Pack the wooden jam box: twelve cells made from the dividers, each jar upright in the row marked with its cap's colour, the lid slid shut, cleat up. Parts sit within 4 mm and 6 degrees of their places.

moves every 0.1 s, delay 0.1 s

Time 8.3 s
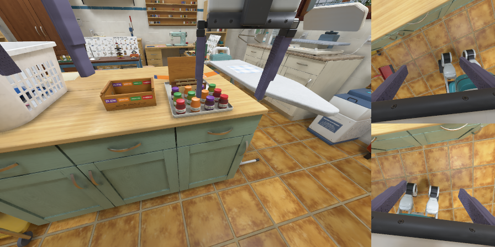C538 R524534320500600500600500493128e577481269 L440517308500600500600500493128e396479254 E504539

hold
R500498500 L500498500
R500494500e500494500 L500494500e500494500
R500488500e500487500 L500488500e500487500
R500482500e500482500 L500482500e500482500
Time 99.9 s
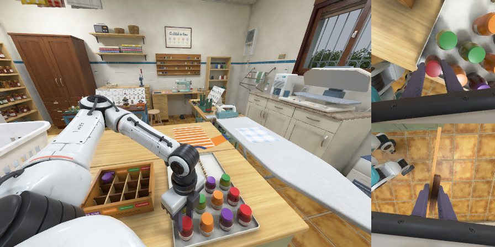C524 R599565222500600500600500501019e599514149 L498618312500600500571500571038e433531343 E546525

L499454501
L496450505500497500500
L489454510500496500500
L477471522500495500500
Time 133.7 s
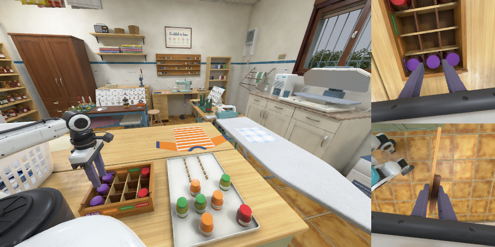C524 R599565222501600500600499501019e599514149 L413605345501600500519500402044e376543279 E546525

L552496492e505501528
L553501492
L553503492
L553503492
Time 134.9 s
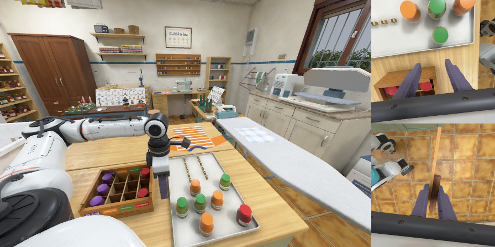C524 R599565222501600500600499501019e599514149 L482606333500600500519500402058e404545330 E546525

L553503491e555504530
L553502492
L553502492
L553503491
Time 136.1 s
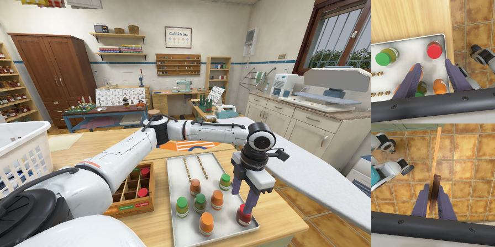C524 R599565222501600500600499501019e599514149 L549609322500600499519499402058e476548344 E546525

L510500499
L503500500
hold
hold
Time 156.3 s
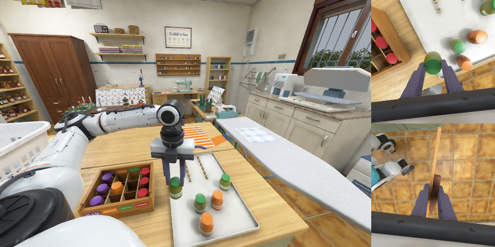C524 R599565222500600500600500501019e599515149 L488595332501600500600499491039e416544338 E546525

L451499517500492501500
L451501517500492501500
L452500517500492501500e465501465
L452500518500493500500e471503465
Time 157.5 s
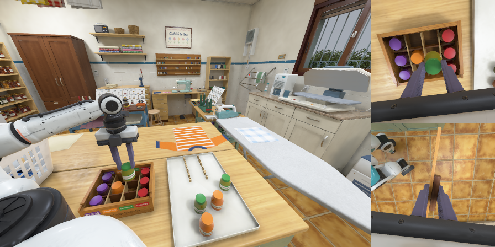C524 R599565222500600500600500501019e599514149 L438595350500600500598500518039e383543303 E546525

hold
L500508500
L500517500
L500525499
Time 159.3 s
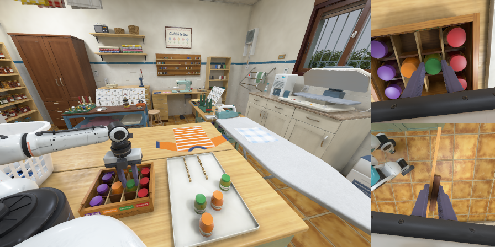C524 R599565222500600500600500501019e600515149 L438620350500600500598500519039e382543302 E546525

hold
L500499500
L500492500
L500483500
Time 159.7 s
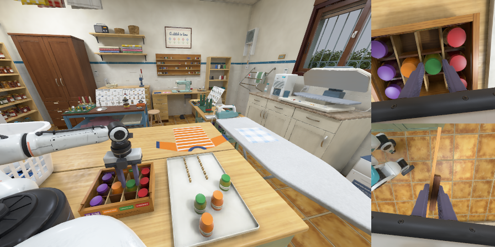C524 R599565222500600500600500501019e600515149 L438620350500600500598500519045e382543302 E546525

L501468499
L506459498500500500513e501503502
L522470490e506504513
L539488482e511503523
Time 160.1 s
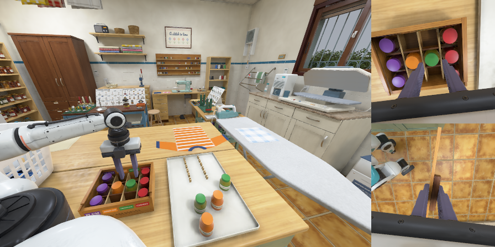C524 R599565222500600500600500501019e600514149 L441605350500600501598500519045e382542301 E546525

L548498479e517500531
L549503478e520501534
L550505478e525502537
L550505478
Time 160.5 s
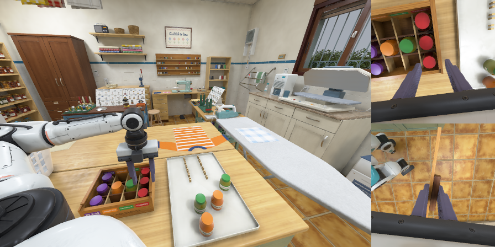C524 R599565222501600500600499501019e599514149 L461605340499600500598501519058e389543314 E546525

L549504478
L549504478
L549504478
L550504478
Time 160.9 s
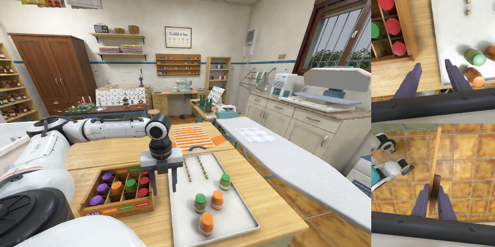C524 R599565222501600500600499501019e599514149 L483607330499600500598501519058e406545331 E546525

L550504478e555503529
L549504478e557502523
L548504479e555502518
L545505480
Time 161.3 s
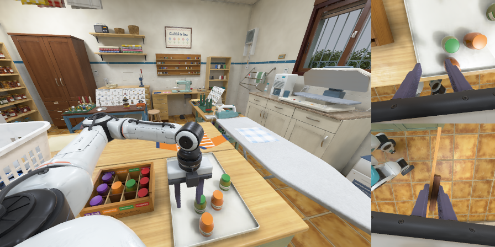C524 R599565222501600499600499501019e599514149 L504608320499600500598501519058e430546344 E546525

L534503485
L521501490
L509501496
L503500499
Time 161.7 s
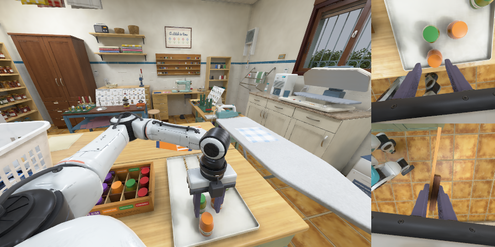C524 R599564222501600500600499501019e599514149 L517609315499600500598501519058e449547347 E546525

hold
L500500500
L500501500
L500505500
L500510500
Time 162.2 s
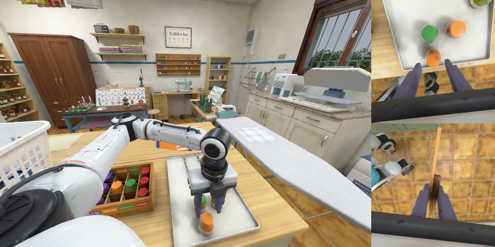C524 R599564222500600500600500501019e599514149 L517610315500600500598500519058e450547347 E546525

L500518500
L501523500
L500521500
L500514500
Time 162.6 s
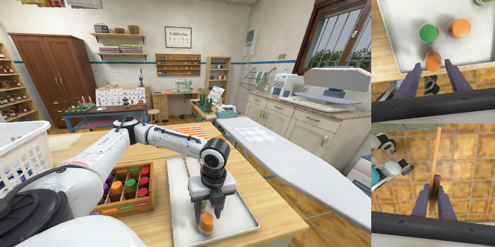C524 R599564222500600500600500501019e599514149 L518618314500600500598500519058e450550347 E546525

L500507500
hold
hold
L500499500500501499460
L500499500500501499460
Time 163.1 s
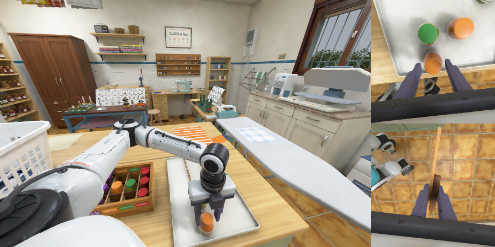C524 R599564222500600500600500501019e599514149 L518620315500600500598500519058e450552347 E546525

L500500500500500500460
hold
L500500500500500500460
L500500500500500500461
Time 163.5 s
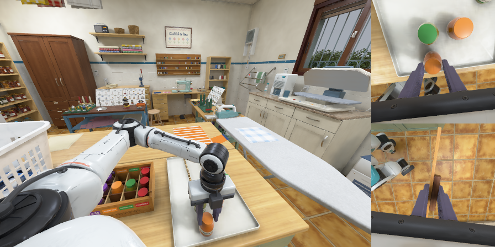C524 R599564222500600500600500501019e599514149 L518620315500600500598500518039e449552347 E546525

L499499500
L500491500
L500481500
L500466500
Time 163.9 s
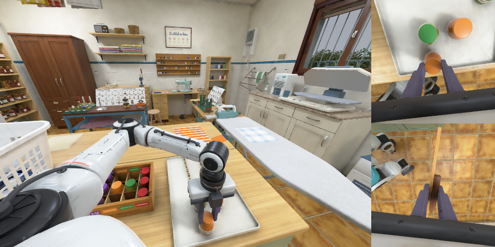C524 R599564222500600500600500501019e599514149 L518618314500600500598500519038e449552347 E546525

L498453501e501477501
L491450505
L481456509
L466472516
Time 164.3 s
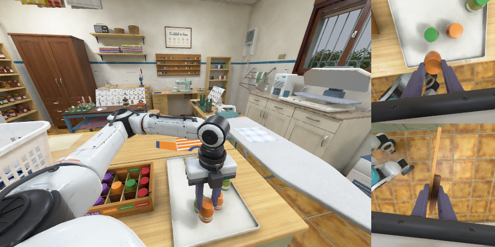C524 R599565222500600500600500501019e599514149 L515599316501600500598499518038e448544347 E546525

L455488521
L450497524
L449500524
L449501523
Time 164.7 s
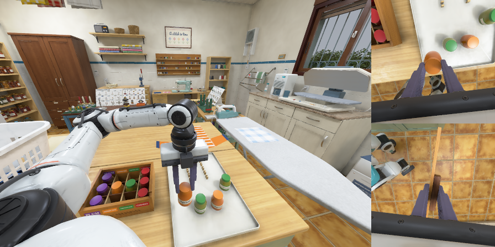C524 R599565222500600500600500501019e600514149 L496594325501600500598499518038e427542342 E546525

L450501523
L450500524
L449500525
L449500524
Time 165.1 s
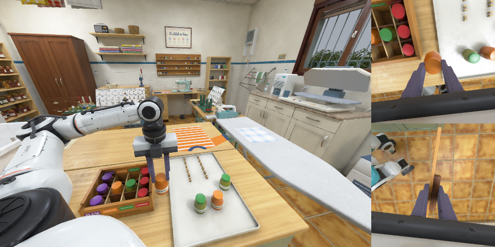C524 R599565222500600500600500501019e599514149 L474594336501600500598499518038e403543329 E546525

L450500524e470503465
L450500524e475504468
L450500524e479503470
L450500524e484501473
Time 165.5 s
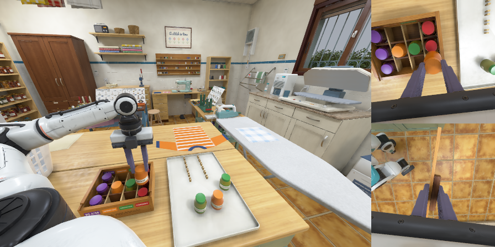C524 R599564222501600500600500501019e599515149 L452594346501600500598499518038e388544313 E546525

L450501524
L451501523e491493480
L454500522
L465500517
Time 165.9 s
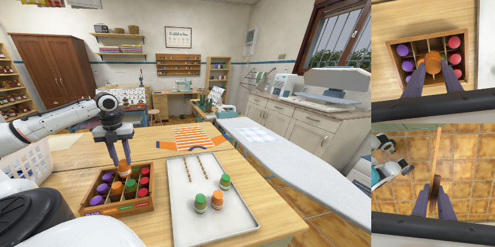C524 R599565222500600500600500501019e599515149 L430595357501600499598499519038e382544302 E546525

L478500511
L490500506
L497499502
hold
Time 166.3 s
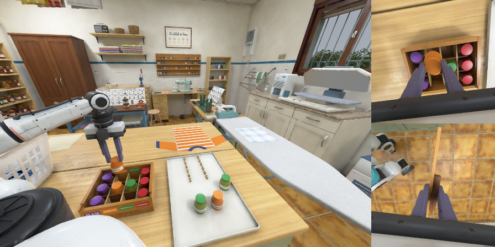C524 R599565222500600500600500501019e599514149 L422595361500600500598500519038e381542299 E546525

hold
L501508501
L501517501
L500524502
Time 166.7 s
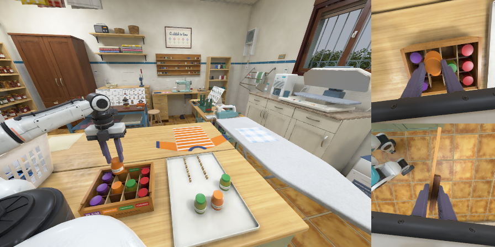C524 R599565222500600500600500501019e599514149 L422597361500600500598500518038e381542299 E546525

L499527502
L499525501
L500521500
L500522500e499504499
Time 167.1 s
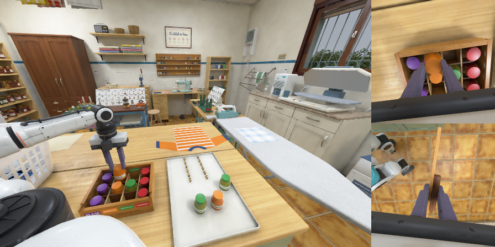C524 R599565222500600500600500501019e599514149 L422609362500600500598500518038e381542299 E546525

L500526500
L500523500
L500516500
L500507500
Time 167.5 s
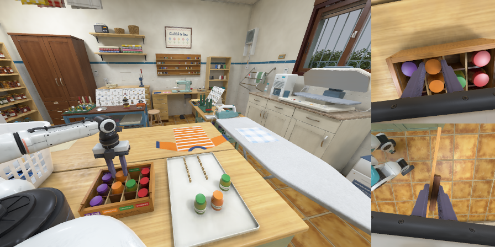C524 R599565222501600500600499501019e600515149 L422619362500600500598500518038e381543299 E546525

hold
hold
L500501500500500500510
L500501500500500500506
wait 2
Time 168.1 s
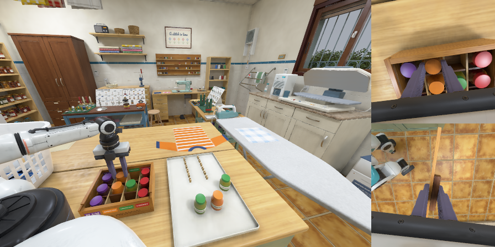C524 R599565222500600500600500501019e599515149 L422620362500600500598500518038e381543299 E546525

L500499500
L500492500
L500483499
L501469498
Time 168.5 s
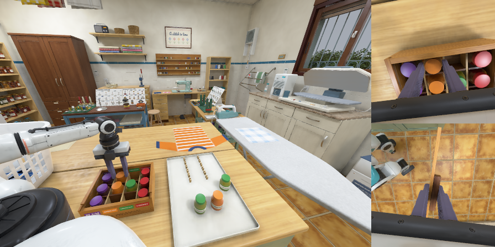C524 R599565222500600500600500501019e600515149 L422619362500600500598500518044e381543299 E546525

L506460496500500500514e501501501
L522469492e503501507
L540485488e506502515
L549497485e510502522
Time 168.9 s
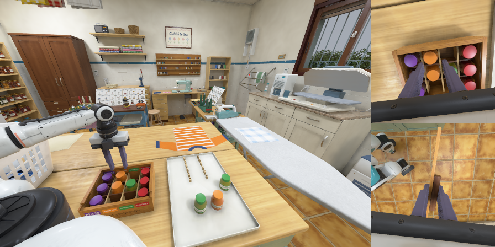C524 R599565222500600500600500501019e599514149 L426604360501600501598499518044e381542299 E546525

L551502485
L551504485
L551504485
L552504484
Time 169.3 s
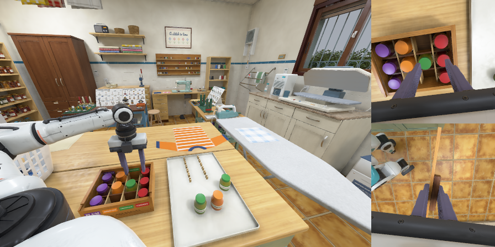C524 R599565222501600500600499501019e599514149 L448605353500600501598500519058e387543310 E546525

L552504484
L551504485
L551504485
L551504485
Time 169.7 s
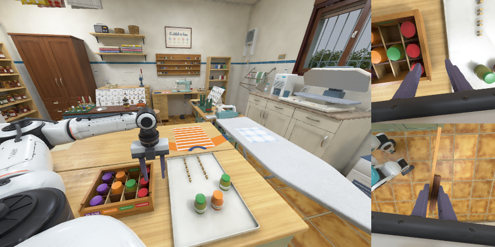C524 R599565222501600500600499501019e599514149 L470606346500600500598500519058e398544325 E546525

L551504485
L551504485
L551504485e549501526
L549503486e549499520
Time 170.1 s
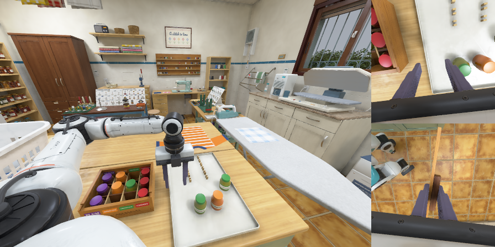C524 R599565222501600500600499501019e599514149 L492608339500600500598500519058e418547339 E546525

L546502487
L535503489
L522502493
L510501497
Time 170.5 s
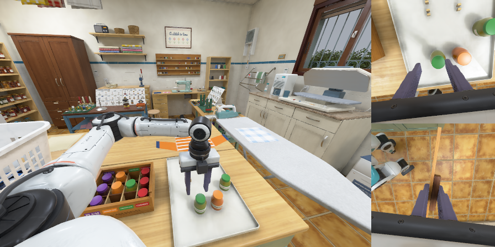C524 R599565222501600500600499501019e599514149 L511609334500600500598500519058e438547345 E546525

hold
hold
L500499500500500500500
hold
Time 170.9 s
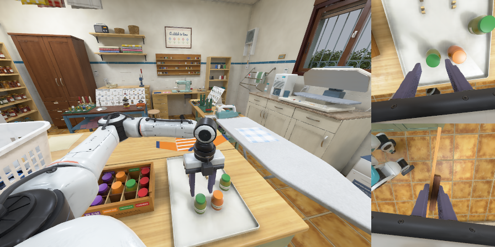C524 R599565222500600500600500501019e599514149 L514610333500600500598500519058e440547346 E546525

L500501500
L499505501
L499510500
L500518500
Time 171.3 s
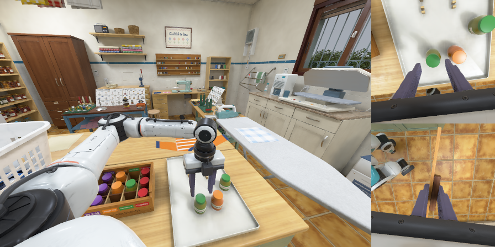C524 R599565222500600500600500501019e599514149 L514610333500600500598500519058e440547346 E546525

L500523500
L500520500
L500514500
L501507500
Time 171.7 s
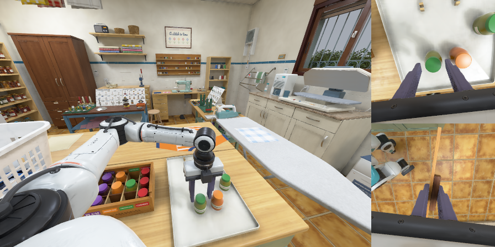C524 R599565222500600500600500501019e599514149 L514619333500600500598500519058e440551346 E546525

L500502500
hold
L499500500500500500460
L500500500500500500460
L500500500500500500460
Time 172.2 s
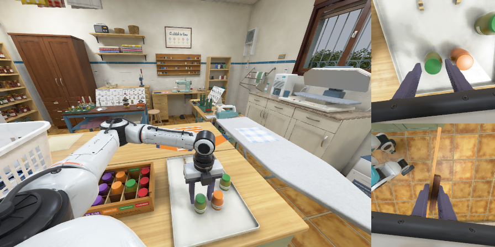C524 R599565222500600500600500501019e599514149 L514621333500600500598500519058e440551346 E546525

L500500500500500500460
L500500500500500500490
L500500500500500500490
L500498500500500500490
L500492500
L500483500
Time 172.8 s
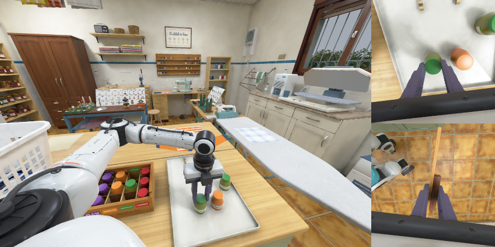C524 R599565222500600500600500501019e599514149 L514620333500600500598500519038e440551346 E546525

L500470500
L499458501
L496452502
L489455504e493482498
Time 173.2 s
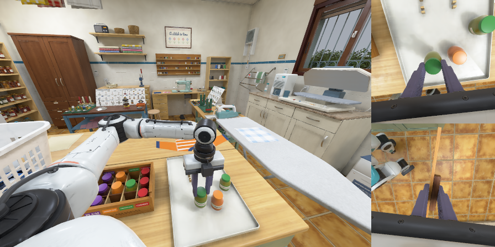C524 R599565222500600500600500501019e599514149 L514608333500600500598500519038e440547346 E546525

L474468509e476488495
L460483515e460495489
L453494518
L451499519
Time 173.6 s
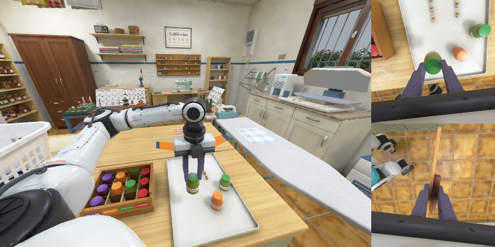C524 R599565222500600500600500501019e599515149 L503595337501600500598499518038e430543344 E546525

L452500518
L452500518
L452500518
L452500519
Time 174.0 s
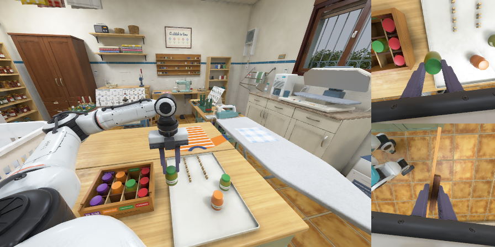C524 R599565222500600500600500501019e599514149 L482594345501600500598499518038e410543334 E546525

L452500519
L452500518
L452500518e477502475
L452500518e480503476
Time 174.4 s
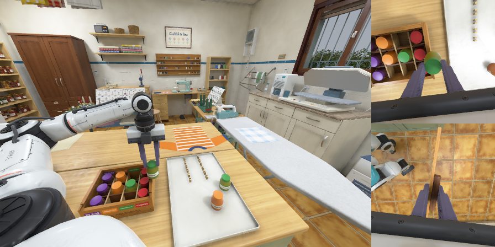C524 R599565222500600500600500501019e599515149 L461594354501600500598499518038e395543321 E546525

L454500518e483503478
L457500517
L468501512
L480500508
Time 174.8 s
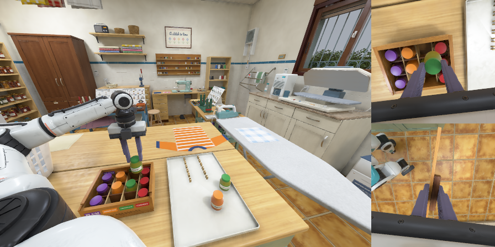C524 R599565222501600500600500501019e600514149 L441594361501600500598499518038e388544312 E546525

L491499504
hold
hold
hold
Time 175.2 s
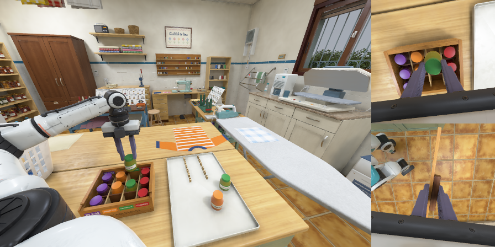C524 R599565222500600500600500501019e599514149 L436594364500600500598500519038e387544310 E546525

L500508500
L500517501
L499525502
L499528502
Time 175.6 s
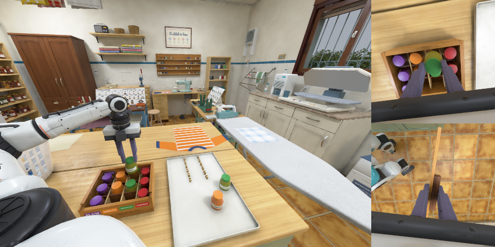C524 R599565222500600500600500501019e599514149 L436600364500600500598500518038e386544309 E546525

L499525502
L500521501
L500523500e499503500
L500526500
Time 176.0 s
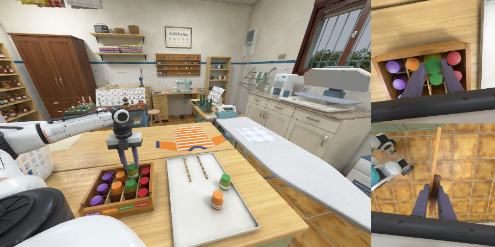C524 R599565222500600500600500501019e599514149 L436611365500600500598500519038e386543308 E546525

L500522500
L500516499
hold
L500501500
